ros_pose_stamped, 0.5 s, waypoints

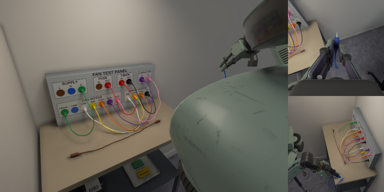R 510 -440 356, 62 -22 -75, -33 -94 0, 12. Base. Camera 122 272 529, 74 -49 -46, -52 -85 7
pose: {position: {x: 0.5099, y: -0.4397, z: 0.3555}, orientation: {x: 0.924, y: -0.156, z: 0.345, w: 0.060}}
gripper: {position: 0.0121}
base: {forward: 0.0000, left: 0.0000, turn_left: 0.000}

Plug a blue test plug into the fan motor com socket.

pose: {position: {x: 0.5473, y: -0.2630, z: 0.3289}, orientation: {x: 0.948, y: -0.110, z: 0.296, w: 0.047}}
gripper: {position: 0.0003}
base: {forward: 0.0000, left: 0.0001, turn_left: 0.000}
